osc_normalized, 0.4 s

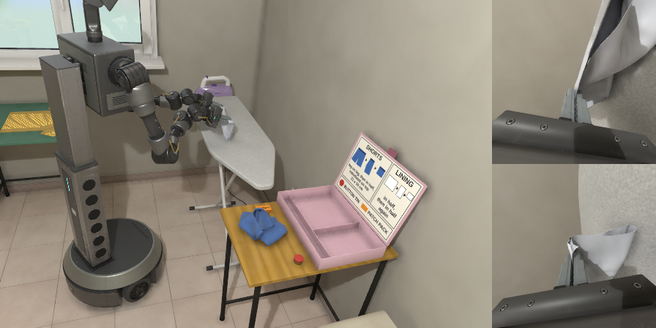R 609 -279 214, 91 -22 -34, -33 8 -94, 2. L 696 -116 212, 86 -37 -34, -32 14 -94, 2. Base. Camera -648 -1543 1049, 64 56 -53, 70 -71 9

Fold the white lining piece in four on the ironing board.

[-0.223, 0.118, -0.221, -0.009, -0.061, -0.001, 0.96, -0.219, 0.117, -0.219, -0.018, -0.057, -0.003, 1.00, 0.000, 0.000, 0.000]
